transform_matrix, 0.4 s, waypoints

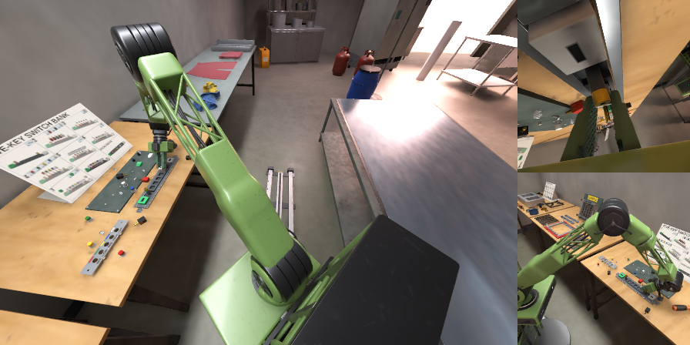R 794 96 30, -52 47 -71, -76 -64 13, 21. Base. Camera -2 141 676, 50 -46 -74, -68 -74 0
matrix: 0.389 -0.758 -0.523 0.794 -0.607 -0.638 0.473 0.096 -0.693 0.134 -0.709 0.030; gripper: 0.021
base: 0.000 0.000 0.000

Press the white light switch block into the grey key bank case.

matrix: 0.389 -0.757 -0.525 0.794 -0.500 -0.652 0.570 0.094 -0.774 0.041 -0.632 0.026; gripper: 0.012
